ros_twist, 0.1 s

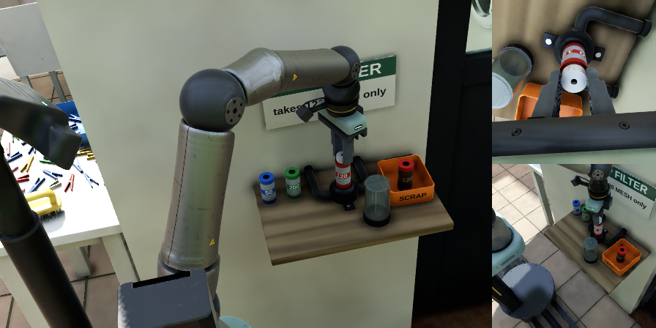R 356 -376 122, 0 0 -100, 94 34 0, 26. Camera -626 -105 952, 77 -5 -63, -16 -98 -13

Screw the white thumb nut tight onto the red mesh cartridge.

twist: {linear: {x: 0.000, y: 0.000, z: 0.000}, angular: {x: 0.00, y: 0.00, z: -1.08}}
gripper: {position: 0.000}
